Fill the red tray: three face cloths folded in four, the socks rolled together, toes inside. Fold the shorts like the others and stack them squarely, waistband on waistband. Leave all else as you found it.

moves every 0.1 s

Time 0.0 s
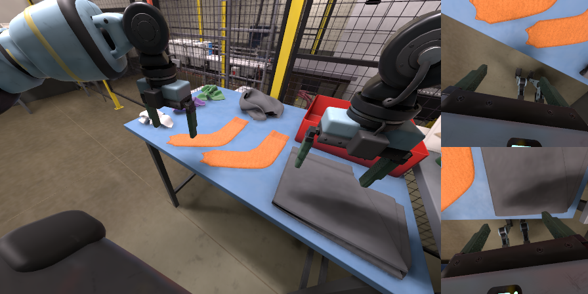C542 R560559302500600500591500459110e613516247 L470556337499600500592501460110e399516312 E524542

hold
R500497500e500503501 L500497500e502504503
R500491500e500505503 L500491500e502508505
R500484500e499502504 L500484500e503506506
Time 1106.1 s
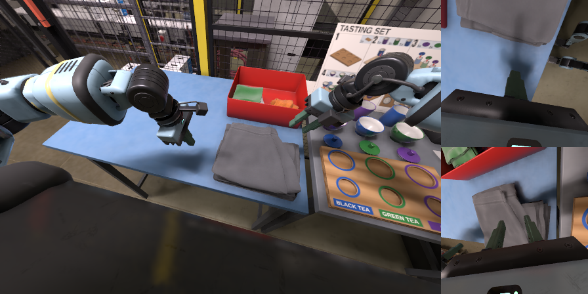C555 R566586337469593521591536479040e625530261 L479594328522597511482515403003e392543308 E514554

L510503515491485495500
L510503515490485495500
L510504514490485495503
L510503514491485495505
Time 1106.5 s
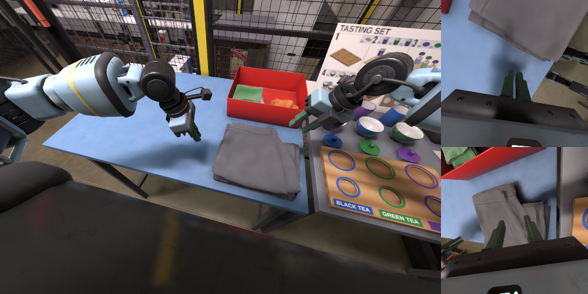C555 R566586337469593521591536479040e625530261 L483596334527596502505501400008e395545310 E514554

L510503514491485495500
L510503515491484495503e508502504
L510503515491484496500
L510503514491485495503
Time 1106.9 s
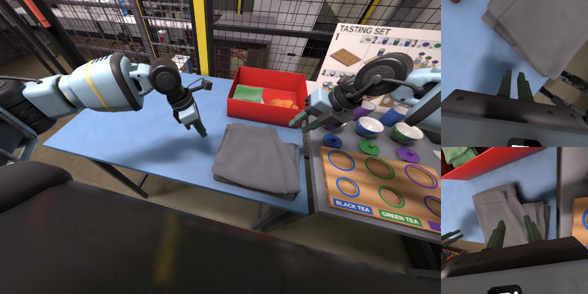C555 R566587337469593521591536479040e625530261 L488597341534594496528486405014e399547312 E514554

L510504514490485495500
L510504515490485495500
L510503514491485495500
L510503514491485495505
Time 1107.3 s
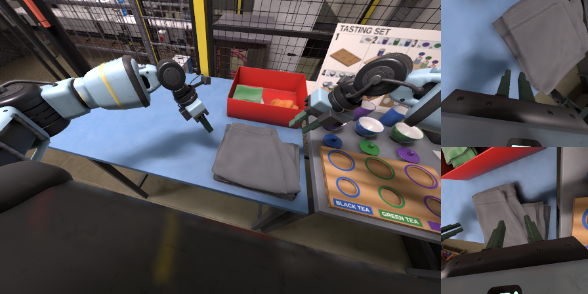C555 R566587337469593521591536479040e625530261 L492599347543590491547470417017e402550314 E514554

L510503514491485495500
L510503515491485496503
L510503515491485495500
L510504514491485495503
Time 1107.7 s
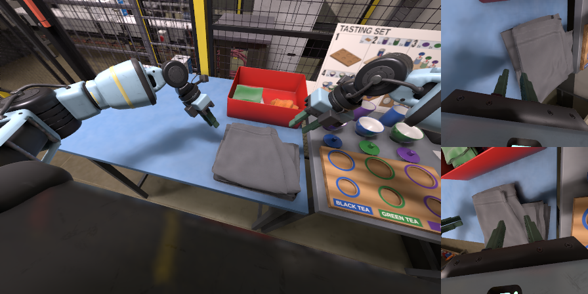C555 R566587337469593521591536479040e625530261 L497600353551585490562455435025e406553315 E514554

L510504514491485495500e507503502
L511504514491485495500
L513507513490488496500
L515512511489491497500
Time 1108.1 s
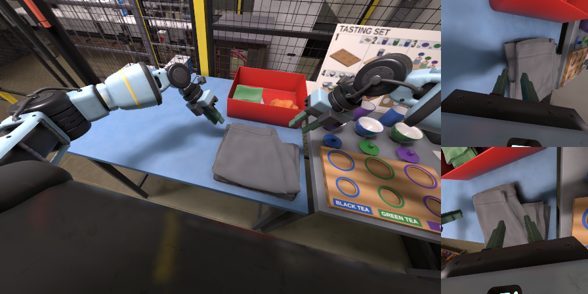C555 R566587337469593521591536479040e625530261 L502603359559580489570443457028e411556316 E514554

L517513510490492497500
L517514510490492497503
L517514510490492497500
L516513509491492497500
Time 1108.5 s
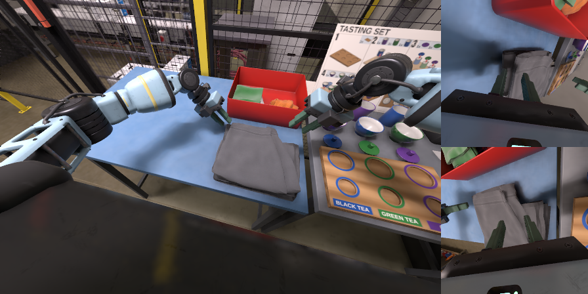C555 R566587337469593521591536479040e625530261 L509609364564575484571434476031e421561318 E514554

L512511505494495498500
L507507501
L505505499
L505506498
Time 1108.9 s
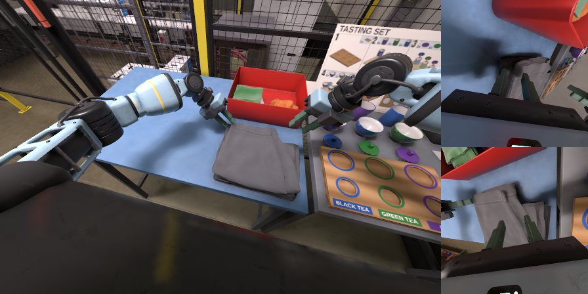C555 R566587337469593521591536479040e625530261 L513612365566573483571432483031e425563318 E514554

L505506498
hold
hold
hold
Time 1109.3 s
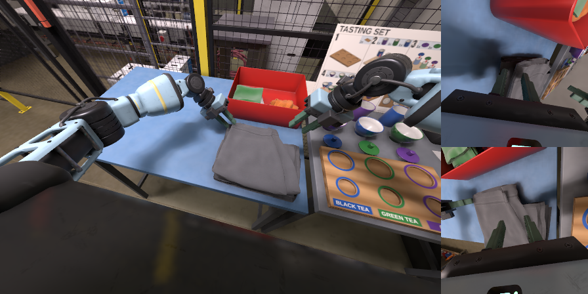C555 R566587337469593521591536479040e625530261 L514612365566573484571432482031e426563318 E514554

hold
hold
hold
hold
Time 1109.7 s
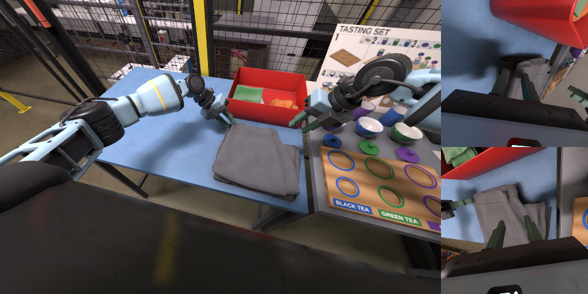C555 R566587337469593521591536479040e625530261 L514612365566573484571432482031e426563318 E514554

L501501498500500502500
L500496499501500505500
L500492499501501506500
L500490499502501506500
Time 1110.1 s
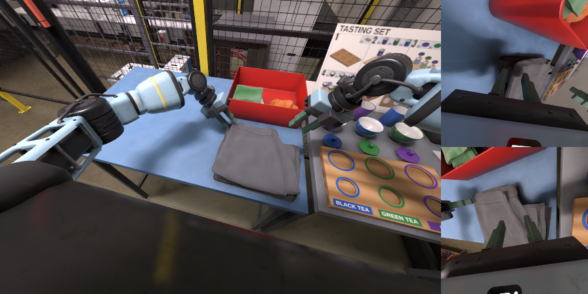C555 R566587337469593521591536479040e625530261 L514610365562577484575436481031e426561319 E514554

L500495499503500511500
L500499500504500516500
L502501499504500518500e518480506
L501502499505500518500
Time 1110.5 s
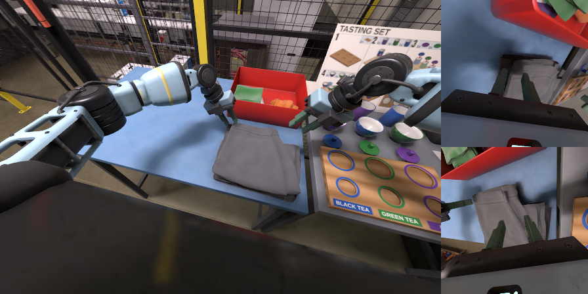C555 R566587337469593521591536479040e625530261 L514609365544589489586454479031e431553321 E514554

L501501498505500518500
L501501498504500518500
L501502499504500519500
L501503499504501518500
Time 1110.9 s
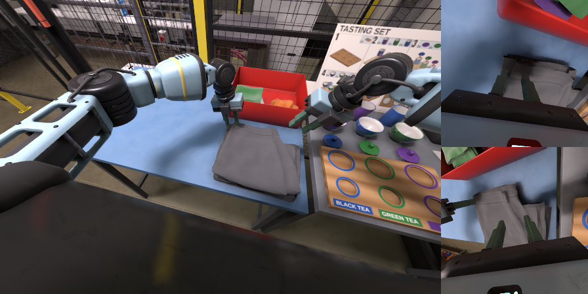C555 R566587337469593521591536479040e625530261 L514610364518598495595481476031e442547322 E514554

L501504499503501511500e519492499
L501506500
R500500500500500499500 L500507501
L499509500
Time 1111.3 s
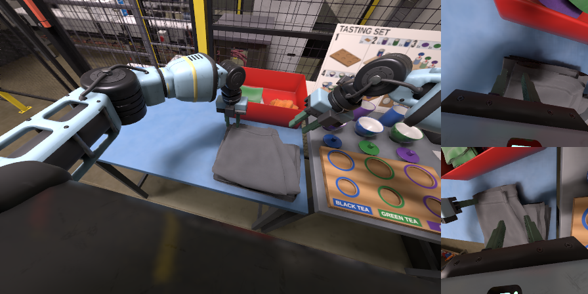C555 R566587337469593521591535479040e625530261 L515612364508600498597492475031e448546322 E514554

L500508500
L500507500
L500505500
L500504500500500500503
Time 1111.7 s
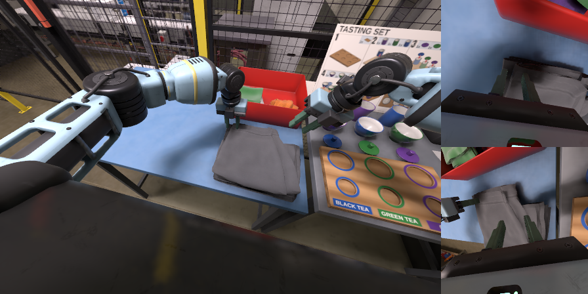C555 R566587337469593521591535479040e625530261 L515614365509600498596491475031e448547322 E514554

hold
hold
L500504499
hold
hold
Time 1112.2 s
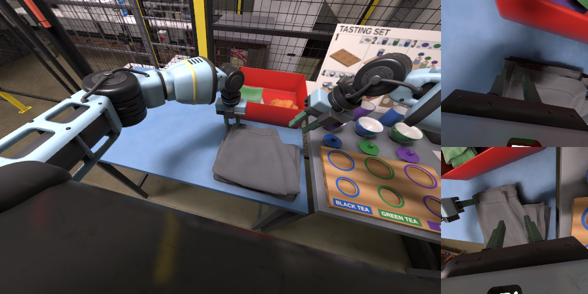C555 R566587337469593521591535479040e625530261 L515614364509600498596491475034e448547322 E514554

L501504499499500497496
L501503499498500493492
L501503500498500494500
L500503500498500496496
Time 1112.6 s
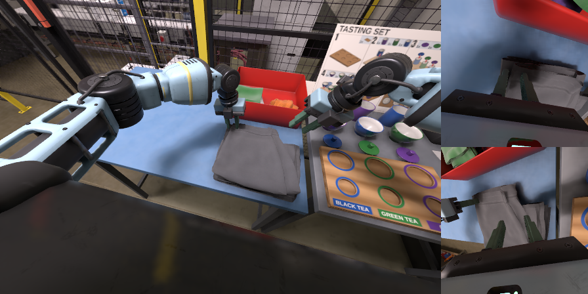C555 R566587337469593521591535479040e625530261 L516614364517598496595483475023e445549322 E514554

L501503500499499497500
L501503500499499498493
L502503499499500497500
L502503499499500497493
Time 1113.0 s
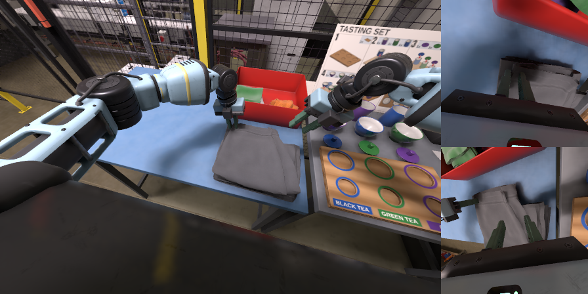C555 R566587337469593521591535479040e625530261 L516614364521598495595478476013e443550322 E514554

L502503499499500496500
L503503499499500495494
L503502499498500494500
L504503498498501494500
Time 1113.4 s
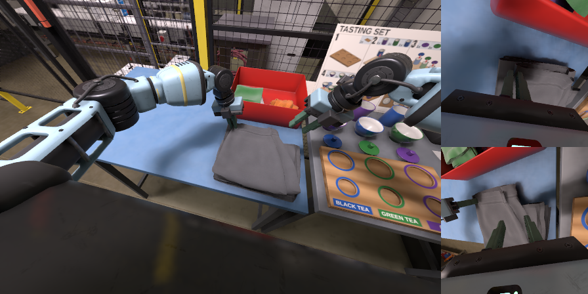C555 R566587337469593521591535479040e625530261 L517614364529596493593471477007e441551322 E514554

L504503499498500494500
R500500500 L503503499498500494500
L502503499499500496500
L501502499
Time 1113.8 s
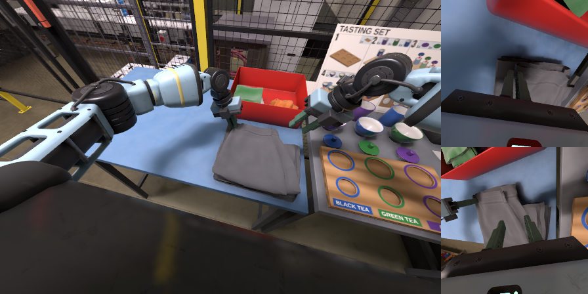C555 R566587337469593521591535479040e625530261 L517614364535593491591464477007e438553322 E514554

L501500499500500502500
L501497499501500505500
L501495499502500506500
L500495499501500505500e506489502
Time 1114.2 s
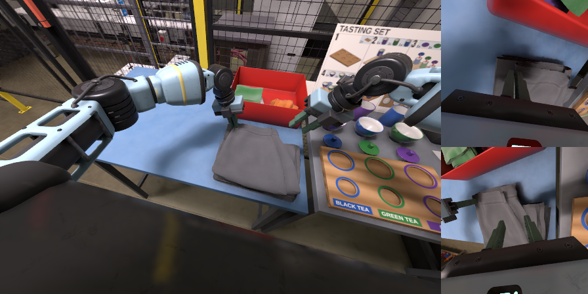C555 R566587337469593521591535479040e625530261 L517613363528596493593471477005e440551322 E514554

L500496500
L500498500500500501500
L500500500
hold
hold
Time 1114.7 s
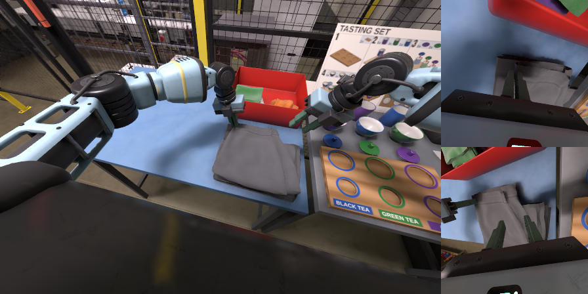C555 R566586337469593521591535479040e625530261 L517612363527596493593472477005e441549322 E514554

L498500500501500501500
L496500501501500502500
L495500501501500503500
L495500501500501503500
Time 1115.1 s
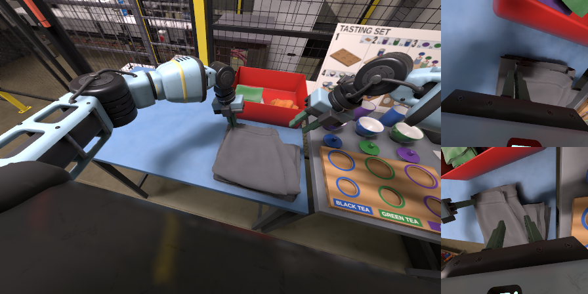C555 R566587337469593521591535479040e625530261 L516612364524597494594476476005e441548322 E514554

L495500502500501503500
L495500502501500503500
hold
hold
hold
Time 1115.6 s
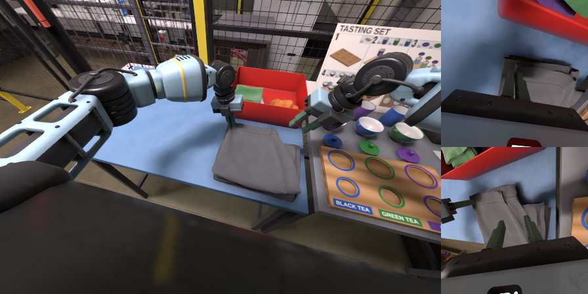C555 R566587337469593521591535479040e625530261 L514611364521598495595479476005e441547322 E514554

L497501501500500502500
L495500501501500504500
L495500502501500505500
L495500502501500505500
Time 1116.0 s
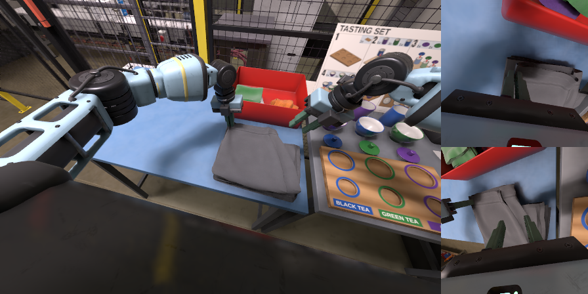C555 R566587337469593521591535479040e625530261 L512612365516599496596483476005e442547323 E514554

L495500502501500504500
L495500502501500503500
L497501501500500497500
L500501500498500491500
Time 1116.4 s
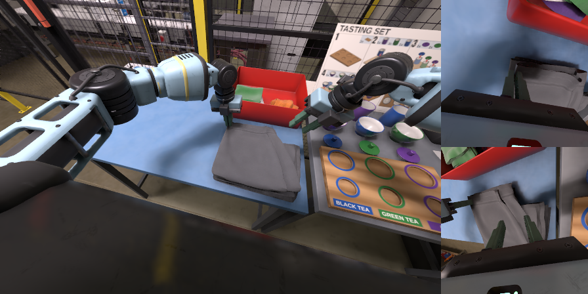C555 R566587337469593521591535479040e625530261 L511612365514599496596485475005e441546323 E514554

L501501500497500487500
L501502500497500487500
L501502500496500487500
L502501500496500486500
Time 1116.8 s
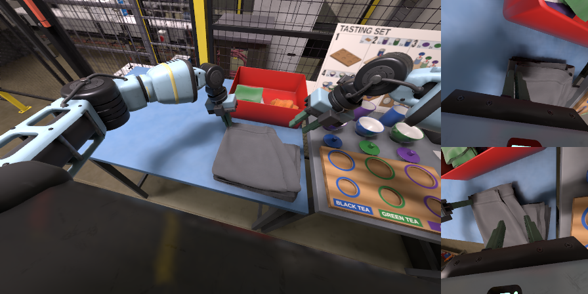C555 R566587337469593521591535479040e625530261 L511612365533594491591466477005e434551322 E514554

L502501500497499486500
L501501500497499488500
L501501500498500493500
hold
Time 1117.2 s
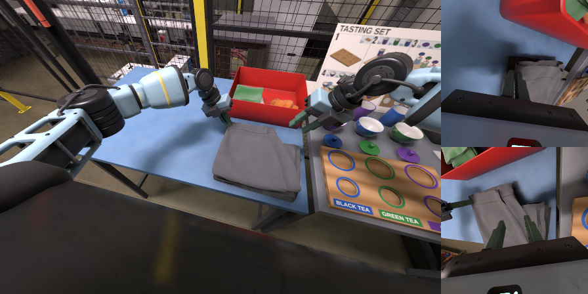C555 R566587337469593521591535479040e625530261 L512613365548587488584450479005e429556320 E514554

hold
hold
L499499500500500500506
L499498500500500500516
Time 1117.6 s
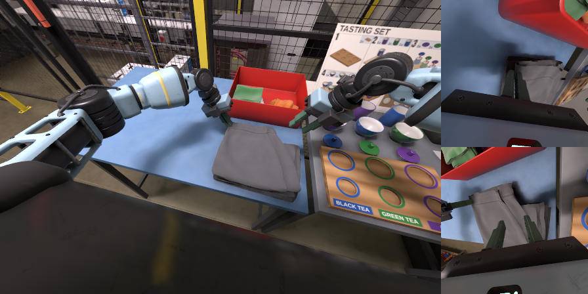C555 R566587337469593521591535479040e625530261 L512613365548587488584450479010e429556320 E514554

L499497500
L499497501
Le499496500
L499499500500500500503
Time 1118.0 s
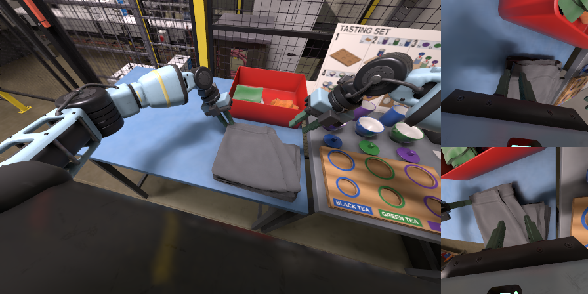C555 R566587337469593521591535479040e625530261 L512612365548587488584450479021e429556320 E514554

L495494501
L490488501500500502503
L488484502501500502500
L488485501501500502507
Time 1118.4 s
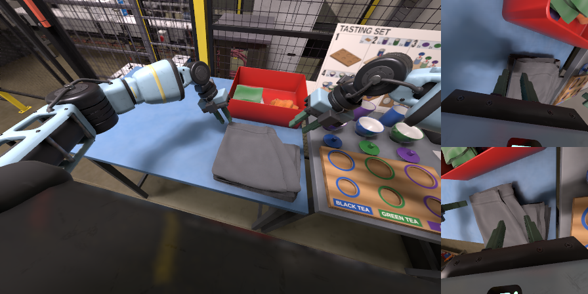C555 R566587337469593521591535479040e625530261 L508607366547588489585452479027e426553321 E514554

L483486496502500503500
L479487491503500503506
L476487488503499503500
L475487487503499504507e471485493
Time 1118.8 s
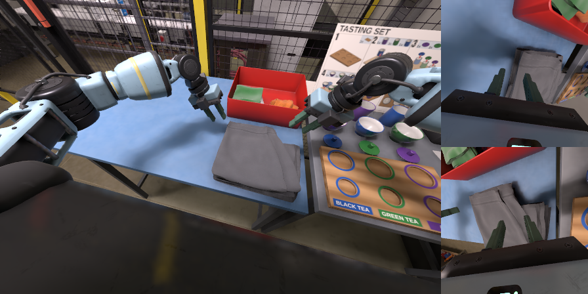C555 R566587337469593521591535479040e625530261 L499601363543590493587456477040e416549319 E514554

L475487487504500504500e472486492
L476487488504500503507e474490491
L476487488503499503500
L476487487503499504507
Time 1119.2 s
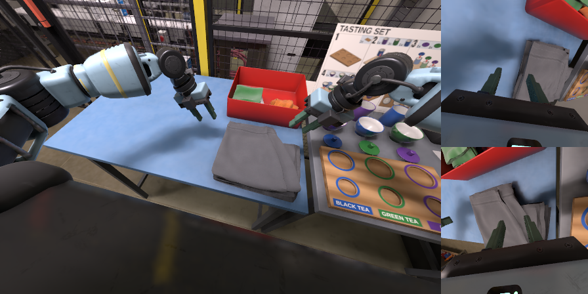C555 R566587337469593521591535479040e625530261 L488595357538592499590462476054e404543315 E514554

L476487487504500504500
L478488489503500503500
L486493493
L496498498501500501500
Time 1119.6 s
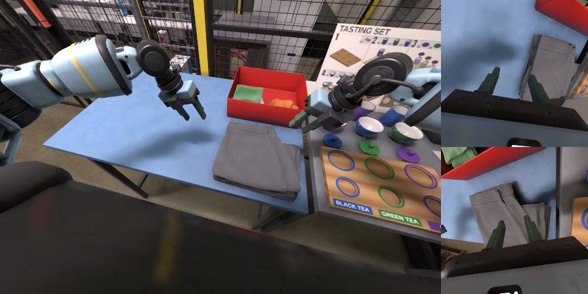C555 R566587337469593521591535479040e625530261 L480590352534594503591467475061e395541311 E514554

hold
L501500500
R499499497500500500523 L499499497499500500516
R495493484498500498500 L496492486499500502500
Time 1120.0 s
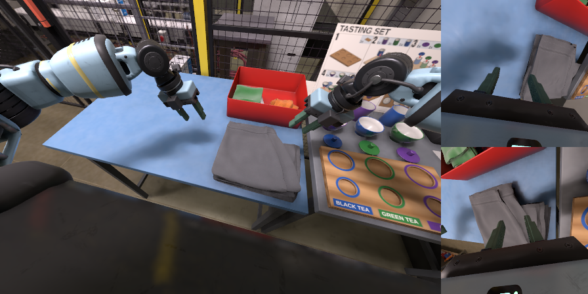C555 R566587336469593521591535479049e625530261 L479590352534594503591468475064e395540311 E514554

R492487469496500495538 L493485473500500505529
R491485462496500493500 L491481467500500506500e491487494
R491486461496500493533 L491481467499500506520e491486494
R491485461495500494500e502483492 L492482467498500506500e493488495
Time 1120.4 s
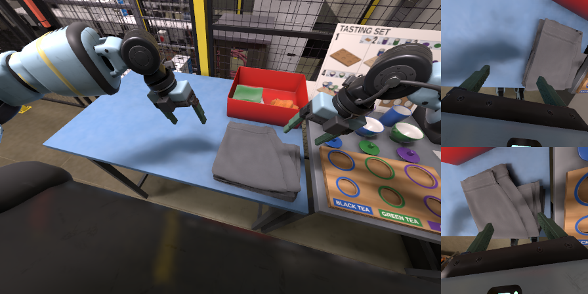C555 R562580322478596516594525477101e627524257 L476583339526596503594475475107e391535308 E514554

R491486464495500494500e501483493 L493483469499500506500e496487496
R495491478 L495489482e499493498
L498497494e499498499
hold
